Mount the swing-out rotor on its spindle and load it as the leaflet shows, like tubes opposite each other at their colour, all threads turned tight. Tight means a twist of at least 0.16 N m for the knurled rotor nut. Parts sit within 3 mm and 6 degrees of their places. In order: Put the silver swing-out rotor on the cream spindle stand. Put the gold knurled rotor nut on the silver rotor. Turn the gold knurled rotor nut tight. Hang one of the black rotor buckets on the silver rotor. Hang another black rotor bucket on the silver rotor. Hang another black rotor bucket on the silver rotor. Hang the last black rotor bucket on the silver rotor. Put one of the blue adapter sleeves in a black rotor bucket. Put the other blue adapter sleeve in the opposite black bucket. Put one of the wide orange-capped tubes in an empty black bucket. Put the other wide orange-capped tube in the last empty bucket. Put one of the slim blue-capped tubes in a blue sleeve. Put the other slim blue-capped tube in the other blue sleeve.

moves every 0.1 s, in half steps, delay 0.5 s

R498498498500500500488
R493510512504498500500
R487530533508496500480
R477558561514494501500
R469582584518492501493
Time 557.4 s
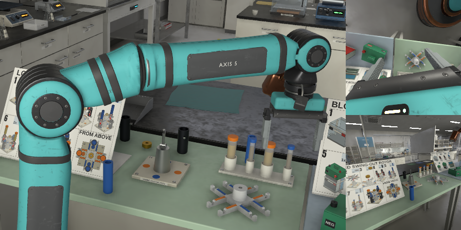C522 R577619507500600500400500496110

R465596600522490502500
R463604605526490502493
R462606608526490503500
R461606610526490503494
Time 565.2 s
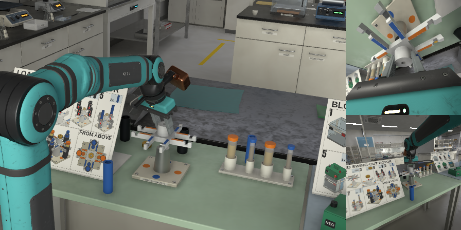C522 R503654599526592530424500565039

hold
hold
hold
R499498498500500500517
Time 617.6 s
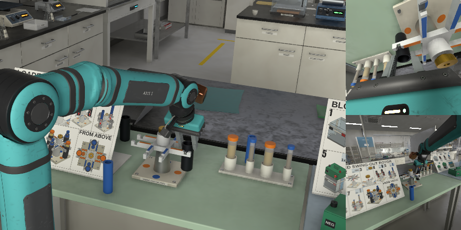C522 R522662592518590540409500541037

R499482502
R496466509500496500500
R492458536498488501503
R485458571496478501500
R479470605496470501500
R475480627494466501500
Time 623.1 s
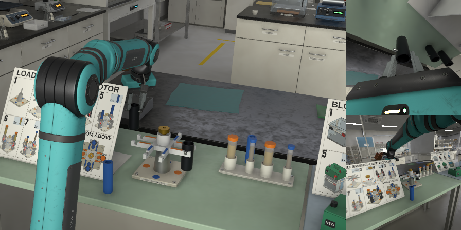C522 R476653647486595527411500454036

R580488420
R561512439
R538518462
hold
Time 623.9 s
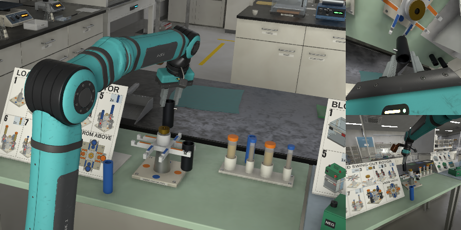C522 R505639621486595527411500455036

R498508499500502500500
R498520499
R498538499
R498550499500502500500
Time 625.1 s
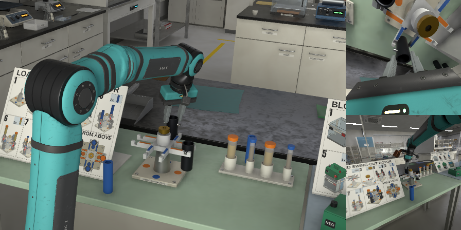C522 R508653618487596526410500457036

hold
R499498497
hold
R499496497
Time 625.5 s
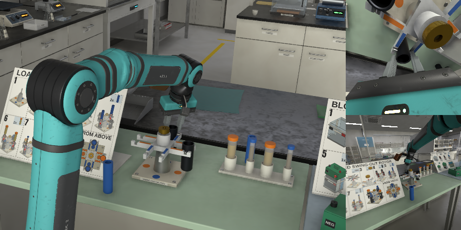C522 R508661618487596526410500457036

R498498499500500500518
hold
hold
hold
R499496497
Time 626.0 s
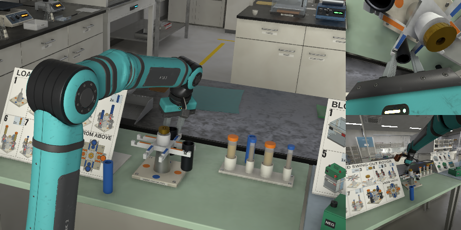C522 R508662618487596526410500457036

R499494497
R497488498
R491472504
R482458515498496499503
R458458540499492497500
R430470566497490498500
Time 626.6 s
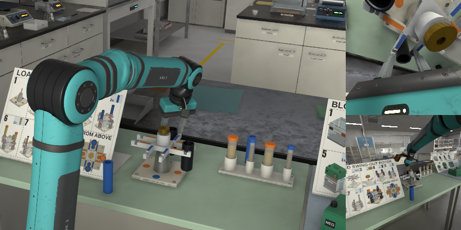C522 R508662618487596526410499457054

R409484587495488497500
R397494598495488497500
R392500599495488497500
R386502595495488497503
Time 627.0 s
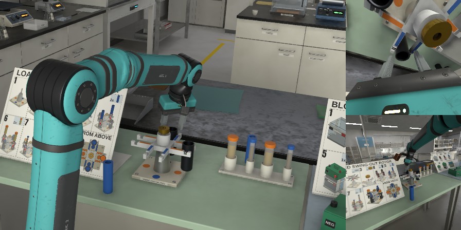C522 R508659618487596526410500456057

R379504587495486497500
R373504579495486497500
R368504569497486498500
R363504559497488498500
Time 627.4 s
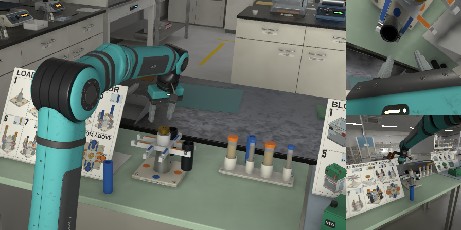C522 R496656630487597523413500451057

R359504547497488498500
R356506541497488497500
R360508535495488496500
R366512531495488496500
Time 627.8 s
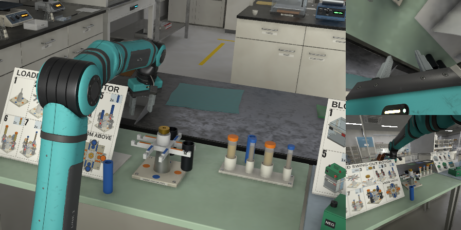C522 R478657645488598519416500445060

R385520525497488497500
R409526518499490499500
R442520509
hold
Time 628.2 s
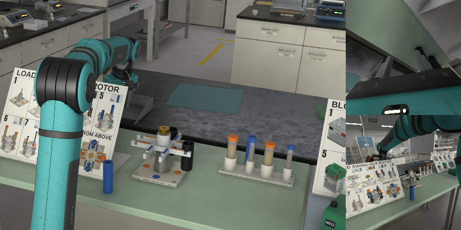C522 R457658653489598516420500440060

hold
hold
hold
hold
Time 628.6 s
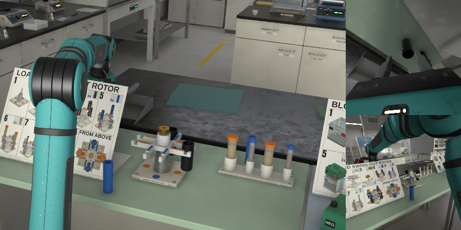C522 R438661658490599513424501435060

hold
hold
R501498499
hold
hold
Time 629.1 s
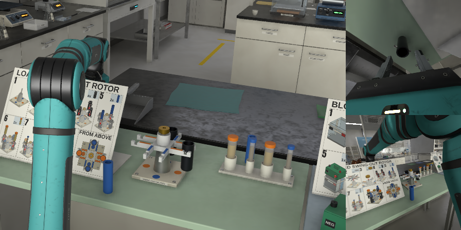C522 R434663659490599513425501434060

R501512499499498499500
R500528500497498500500
R499542501
R499542501
R500530500
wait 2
R500498497500500500470
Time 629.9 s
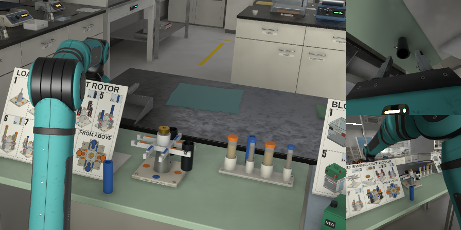C522 R434665659490599512426500433060

R500498497
hold
hold
hold
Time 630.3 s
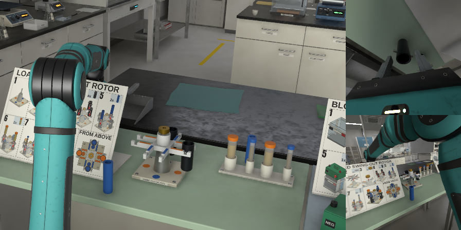C522 R434670659490599511426500433060

hold
hold
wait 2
R500498500500500500490
hold
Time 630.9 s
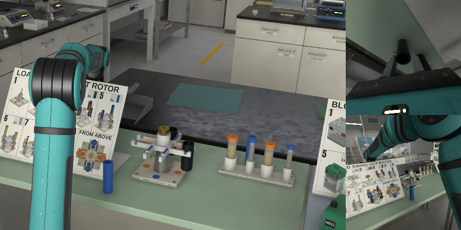C522 R434671659490599511426500433037

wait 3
R503474497500496500500
R511448497500490500500
R540426497500478500500
R572418496500468500500
R603426497500462500500
R622436496500458500500
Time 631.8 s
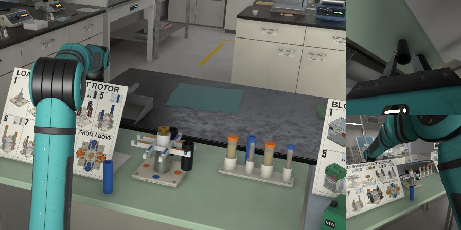C522 R434671659490599511426499433037

R634448495500458500500
R637454493500458500500
R636458483500458500500
R631458471499456498500
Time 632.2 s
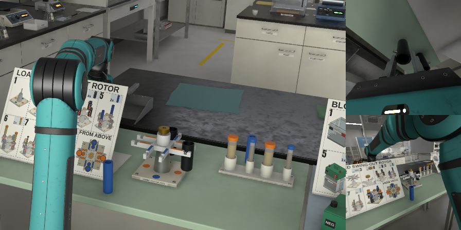C522 R437663659489599510430500428037

R619456452499454498500
R603454432499452498500
R579454408499452498500
R554454387500452498500
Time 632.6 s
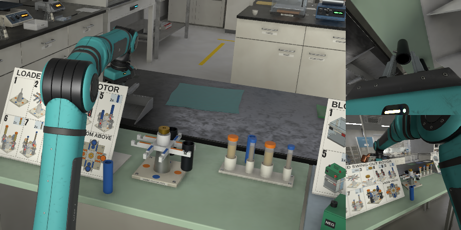C522 R459653659486599507451500413037

R530456372500454498500
R509460363500456500500
R498464360500458500500
R488470360498460500500
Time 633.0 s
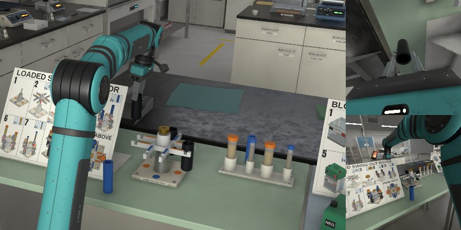C522 R478647653485599504473500404037

R486482362498460498500
R485494368498460498500
R487514393498464500500
R487528420500470500500
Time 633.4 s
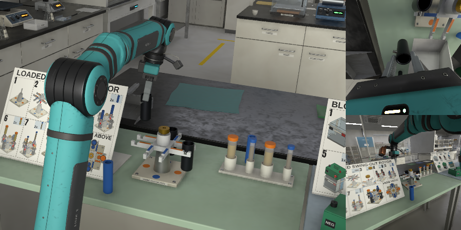C522 R486641635485599501499500400037

R492528453500480500500
hold
hold
R498500495
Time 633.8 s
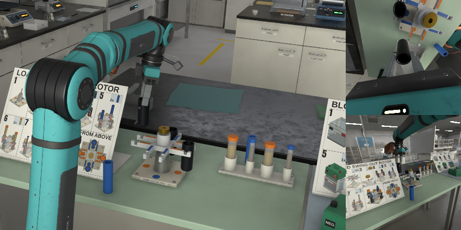C522 R484637614486599497521500402037

hold
hold
R499498497
hold
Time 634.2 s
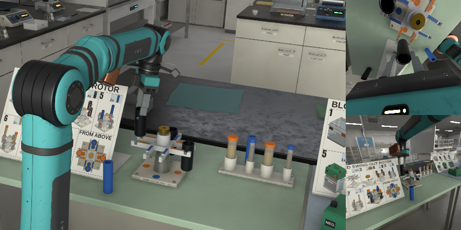C522 R483641604486599496533500406037

hold
R497498497
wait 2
R496508498500498500500
R496520498
R496538498497496501500
R498550499
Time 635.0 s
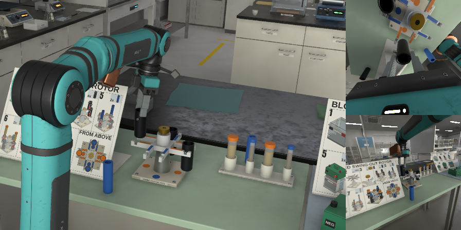C522 R483642604486599495534500406037

R498560499
R499564497500500500500
R497562497
R497558497
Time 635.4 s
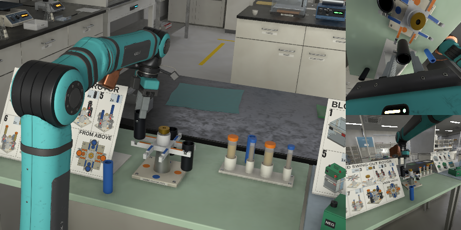C522 R483644604486599495535500406037

R499548497
R499536497
R499522497
hold
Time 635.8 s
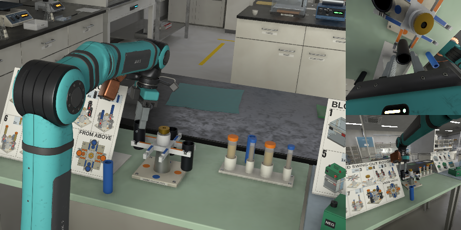C522 R483654604486599494535499407037

hold
hold
hold
hold
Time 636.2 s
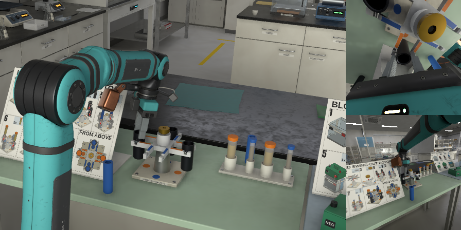C522 R483661604486599494535499406037

R498498499500500500517
hold
hold
hold
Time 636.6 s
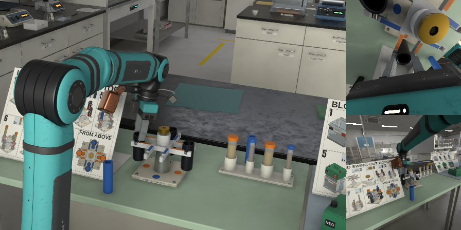C522 R483663604486599494535499406037

R499496497
R499492497
R499480497
R498458499500502500500
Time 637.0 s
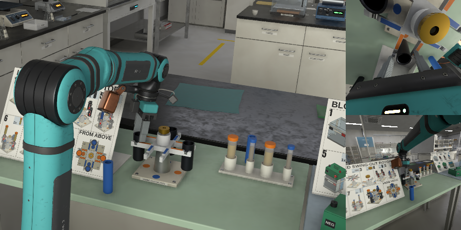C522 R483663604486599494535499406054

R497430507500508500500
R492402523499516502500
R488394549500522504503
R484400580500528506500
R479422607500530506500
R474448626498530506500
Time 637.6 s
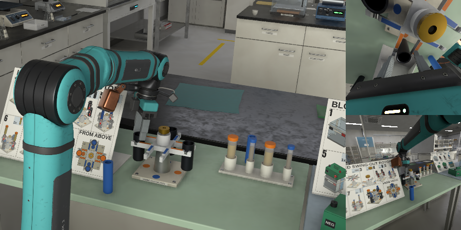C522 R483660604486599494535499406054

R472472638499526504500
R469492643499524504500
R463504644501524504503
R452512640501526504500
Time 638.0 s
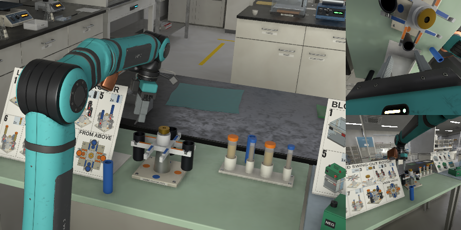C522 R482647608484599495527500404057

R435514632501528504500
R417516622501528506500
R397516603502528506500
R380516582502528506500
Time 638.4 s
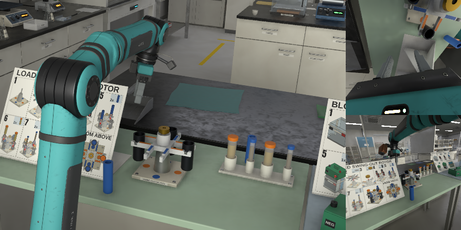C522 R478639630481598497511499401057

R364514557504528506500
R355514536504526506500
R351514518502526506500
R350516507503524506500
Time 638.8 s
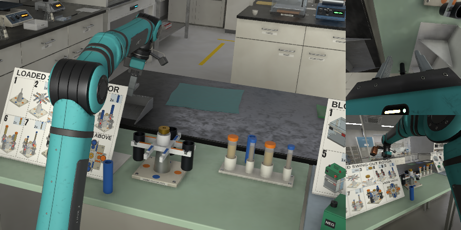C522 R469641652479598500496499400060

R354524499503524504500
R359530497503522504500
R372544494503522505500
R386558497501522506500
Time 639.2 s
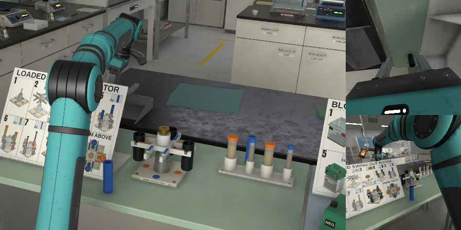C522 R450644663476597504482499402060

R410570495502520506500
R439576497501518504500
R463564497
hold
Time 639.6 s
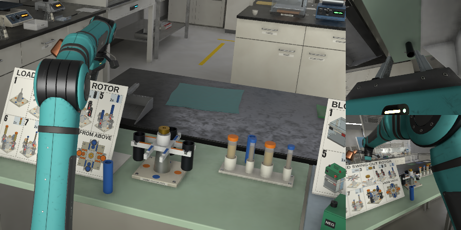C522 R428647664475597508469500405060

R492518496
hold
hold
hold
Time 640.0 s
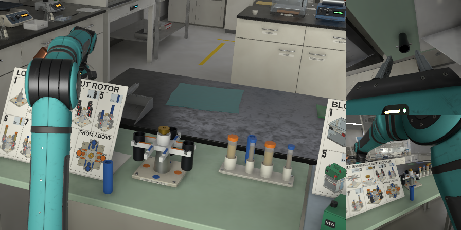C522 R412657664474596511458499409060

hold
R500512500
R497528503503502501500
R497540503
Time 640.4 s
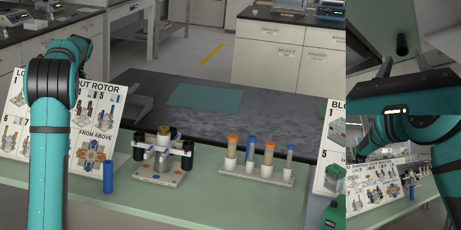C522 R410663664474596512456499410060

R497542503
R498528501
hold
hold
R499498498500500500470
